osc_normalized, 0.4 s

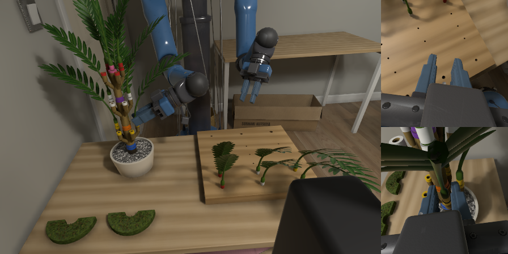R 610 -289 889, 9 -91 -40, -99 -10 0, 22. L 559 94 895, 49 -40 -77, -64 -77 0, 26. Base. Camera 1266 -165 1264, -84 6 -55, 11 99 -6

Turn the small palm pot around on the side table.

[-0.025, 0.144, 0.064, 0.000, 0.000, 0.029, 0.52, 0.000, 0.000, 0.000, 0.000, 0.000, 0.000, 0.45, 0.000, 0.000, 0.000]
